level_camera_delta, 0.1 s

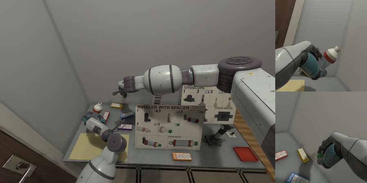R -105 541 602, -3 98 18, -37 -18 91, 17, tips 22 39 153, 34 74 154, 10 79 154. L -277 562 415, -39 44 81, 84 54 11, 40, tips 24 -26 153, 33 -87 154, 8 -85 155. Base. Camera 738, 0 65 76, 100 0 0

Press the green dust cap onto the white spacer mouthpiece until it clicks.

R467480463485508510486t504535485i497484494m498482492 L490519515500503499485t501462488i499520494m499519492 B500500500
